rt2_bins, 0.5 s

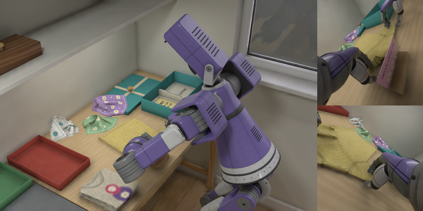R 352 -134 22, 15 0 -99, 99 0 15, 30, tips 15 24 125, 21 69 126, 4 69 126, -13 70 122. L 361 118 22, 5 -4 -100, -73 69 -6, 31, tips 15 -24 124, 21 -69 125, 4 -70 125, -13 -69 121. Base. Camera -459 1295 1281, 44 -70 -55, -85 -53 0

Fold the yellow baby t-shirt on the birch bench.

0 128 132 147 127 151 146 176 128 128 128 128 128 128 128 128 128 128 128 128 132 131 147 133 133 124 172 128 128 128 128 128 128 128 128 128 128 128 128 128 128 128
